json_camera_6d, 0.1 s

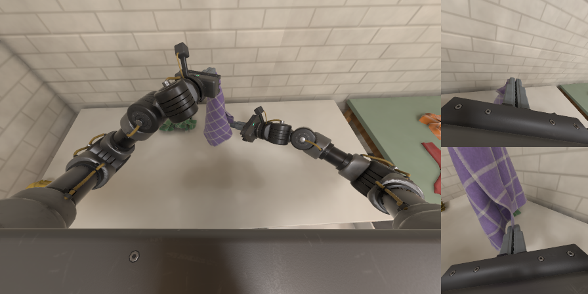R 57 -99 723, -76 -24 60, 55 -74 39, 2. L -30 -231 506, 31 -64 70, 95 24 -20, 1. Base. Head 0 57. Camera 1528, 0 -54 -84
{"right": {"position": [0.057, -0.099, 0.723], "rotation": [-0.351, -0.628, -0.695, 0.548, -0.739, 0.391], "gripper": 0.002}, "left": {"position": [-0.030, -0.231, 0.506], "rotation": [0.044, -0.732, -0.680, 0.949, 0.243, -0.201], "gripper": 0.001}, "base": [0.000, 0.000, 0.000], "head": [0.002, 0.999]}

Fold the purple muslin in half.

{"right": {"position": [0.067, -0.101, 0.713], "rotation": [-0.440, -0.569, -0.695, 0.543, -0.785, 0.299], "gripper": 0.000}, "left": {"position": [-0.043, -0.226, 0.504], "rotation": [0.044, -0.737, -0.675, 0.955, 0.230, -0.190], "gripper": 0.000}, "base": [0.000, 0.000, 0.000], "head": [0.002, 0.999]}
